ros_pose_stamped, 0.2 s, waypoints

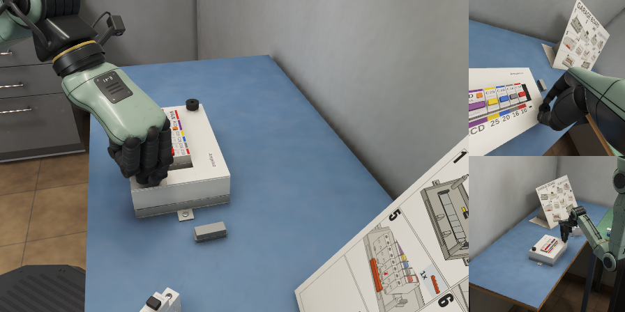R 134 -421 81, 0 0 -100, -14 -99 0, 9, tips 20 36 148, 21 76 150, 8 53 76, -13 51 68. Base. Camera -196 -732 451, 71 35 -61, 46 -89 3
pose: {position: {x: 0.1338, y: -0.4210, z: 0.0809}, orientation: {x: -0.998, y: 0.070, z: 0.002, w: 0.001}}
gripper: {position: 0.0089}
thumb: {thumb_x: 0.0202, thumb_y: 0.0365, thumb_z: 0.1484}
index: {index_x: 0.0213, index_y: 0.0759, index_z: 0.1496}
middle: {middle_x: 0.0085, middle_y: 0.0532, middle_z: 0.0761}
ring: {ring_x: -0.0134, ring_y: 0.0508, ring_z: 0.0677}
base: {forward: 0.0000, left: 0.0000, turn_left: 0.000}

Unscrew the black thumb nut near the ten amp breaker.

pose: {position: {x: 0.1338, y: -0.4213, z: 0.0818}, orientation: {x: -1.000, y: 0.000, z: 0.003, w: -0.003}}
gripper: {position: 0.0000}
thumb: {thumb_x: 0.0206, thumb_y: 0.0471, thumb_z: 0.1456}
index: {index_x: 0.0226, index_y: 0.0662, index_z: 0.1470}
middle: {middle_x: 0.0085, middle_y: 0.0532, middle_z: 0.0760}
ring: {ring_x: -0.0134, ring_y: 0.0508, ring_z: 0.0676}
